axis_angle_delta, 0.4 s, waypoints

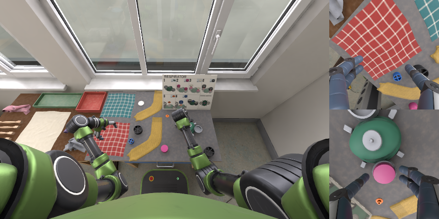R 508 -121 810, 0 -1 -100, -88 47 0, 65, tips 0 -42 145, 12 41 147, -12 41 147. L 402 381 885, 0 0 -100, 71 -71 0, 93, tips 0 56 145, 12 -54 146, -12 -54 146. Base. Head 0 57. Camera 102 1 1633, 54 0 -84, 0 -100 0

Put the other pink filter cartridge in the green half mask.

right position: -1.3 1.1 3.1; rotation: 1.00 0.09 0.00 0.5; gripper: 6.6; thumb: 0.0 0.0 0.0; index: 0.0 0.0 0.0; middle: 0.0 0.0 0.0
left position: 0.0 0.0 0.0; gripper: 9.3; thumb: 0.0 0.0 0.0; index: 0.0 0.0 0.0; middle: 0.0 0.0 0.0
base: 0.0 0.0 0.0
